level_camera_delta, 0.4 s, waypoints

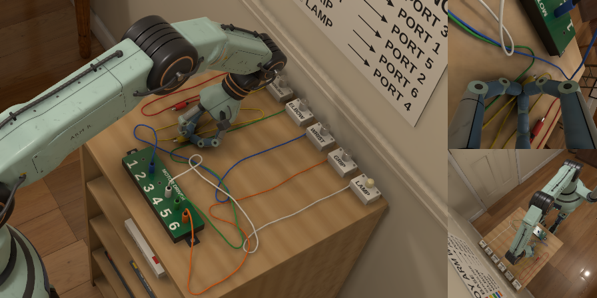R 61 1242 951, -55 79 -27, -73 -31 61, 5, tips 0 -10 133, 10 5 131, -8 7 133. Base. Camera 1249, 9 80 60, 99 -11 0

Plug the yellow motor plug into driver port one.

R498485499500500500495t500505497i494497498m506495496 B500500500
